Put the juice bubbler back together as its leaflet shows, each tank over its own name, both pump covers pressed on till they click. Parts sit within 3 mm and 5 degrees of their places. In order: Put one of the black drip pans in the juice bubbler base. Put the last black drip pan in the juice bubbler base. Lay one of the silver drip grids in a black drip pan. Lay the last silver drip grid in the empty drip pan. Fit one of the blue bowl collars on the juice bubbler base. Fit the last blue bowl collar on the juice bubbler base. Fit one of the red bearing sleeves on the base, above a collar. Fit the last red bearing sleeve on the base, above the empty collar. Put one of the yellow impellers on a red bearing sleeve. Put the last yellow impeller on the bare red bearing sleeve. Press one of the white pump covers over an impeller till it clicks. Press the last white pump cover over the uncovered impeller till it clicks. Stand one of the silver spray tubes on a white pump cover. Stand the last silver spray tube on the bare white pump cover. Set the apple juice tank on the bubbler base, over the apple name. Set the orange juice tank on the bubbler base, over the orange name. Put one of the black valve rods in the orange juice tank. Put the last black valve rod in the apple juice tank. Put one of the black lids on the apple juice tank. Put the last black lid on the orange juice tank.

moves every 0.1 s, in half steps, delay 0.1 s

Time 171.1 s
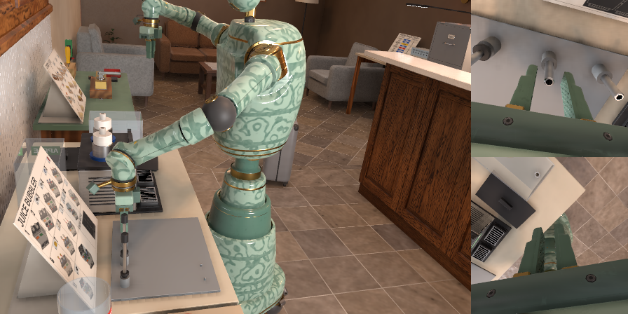C523 R418587711500600500533500595014e462549766 L440676514501600501473500596032e500582516

hold
hold
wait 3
L500498498
hold
hold
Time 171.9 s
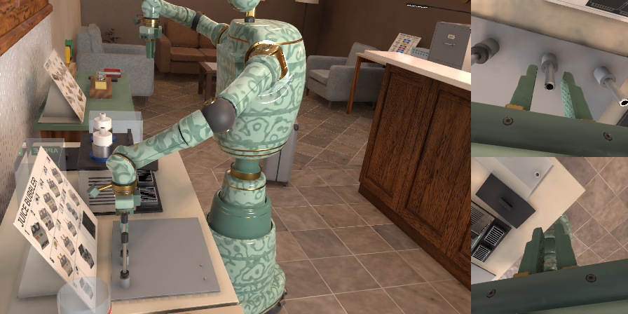C523 R418587711500600500533500595014e462549766 L440677514501600500473500596032e500582516

hold
L502498500498500500468
hold
hold
L500500500
L500488500
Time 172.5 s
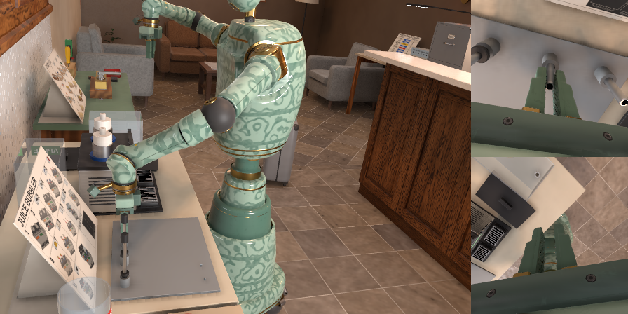C523 R418587711500600500533500595014e462549766 L440677514501600500473501596011e500582516

L500466500
L500448502
L497438506
L490428517
L480418532e493458493
